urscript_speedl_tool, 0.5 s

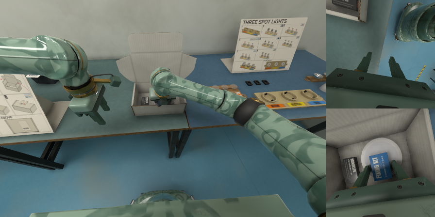R -1 429 380, -1 91 42, 100 -2 7, 62. L -213 332 224, 0 100 0, 5 0 -100, 50. Base. Camera 469, 0 80 60, 100 0 0

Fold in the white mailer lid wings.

speedl(in_tool([0.041, 0.002, -0.087, 0.00, 0.00, 0.00]), a=5) # right
rq_move(111) # right
speedl(in_tool([0.008, -0.062, -0.043, -0.01, 0.04, 0.00]), a=5) # left
rq_move(117) # left
set_base([0.000, 0.000, 0.000])
